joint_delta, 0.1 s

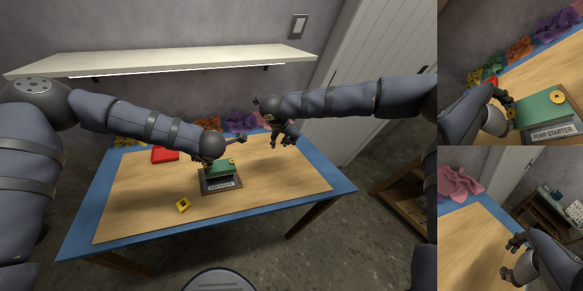R joints -63 147 53 98 81 -90 131, 565 -267 148, 0 0 -100, 33 -94 0, 36, tips 15 22 124, 24 72 125, 6 72 125, -10 40 66, -21 39 60. L joints 108 15 -113 112 67 -85 123, 492 30 118, -1 -1 -100, -92 -39 1, 17, tips 14 -30 124, 24 -60 125, 7 -64 125, -10 -43 56, -22 -42 51. Torso joints 641. Base. Head -2 43. Camera 133 -4 557, 73 -2 -69, -3 -100 0

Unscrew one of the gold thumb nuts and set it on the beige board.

R499501500500500500502501t500500500i500500500m500499500r500500500l500500500 L471435527401609366685485t500481494i498507498m499510496r500500500l500500500 B500500500
